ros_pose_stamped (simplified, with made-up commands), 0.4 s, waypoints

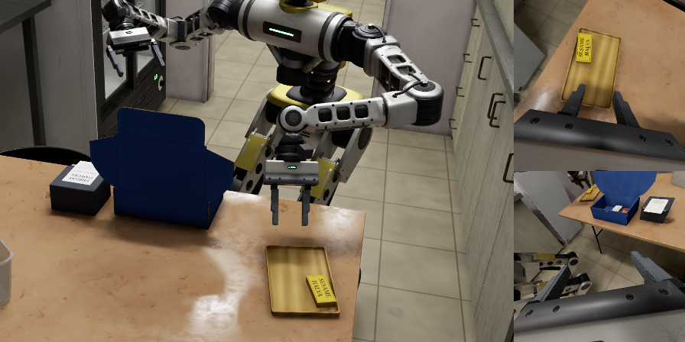R 287 -332 838, 33 78 -53, 91 -40 -3, 110. L 541 325 747, 45 36 -82, 61 -79 -1, 50. Base. Camera 1599 925 1518, -74 -48 -48, -57 82 6
right_pose: {position: {x: 0.2870, y: -0.3315, z: 0.8380}, orientation: {x: -0.736, y: -0.472, z: -0.401, w: 0.275}}
right_gripper: {position: 0.1100}
left_pose: {position: {x: 0.5409, y: 0.3250, z: 0.7470}, orientation: {x: -0.903, y: -0.306, z: -0.286, w: 0.101}}
left_gripper: {position: 0.0500}
base: {forward: 0.0000, left: 0.0000, turn_left: 0.000}

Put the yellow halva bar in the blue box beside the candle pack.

right_pose: {position: {x: 0.2871, y: -0.3316, z: 0.8379}, orientation: {x: -0.736, y: -0.472, z: -0.401, w: 0.275}}
left_pose: {position: {x: 0.5747, y: 0.4135, z: 0.7285}, orientation: {x: -0.876, y: -0.360, z: -0.298, w: 0.119}}
base: {forward: -0.0002, left: 0.0000, turn_left: 0.000}
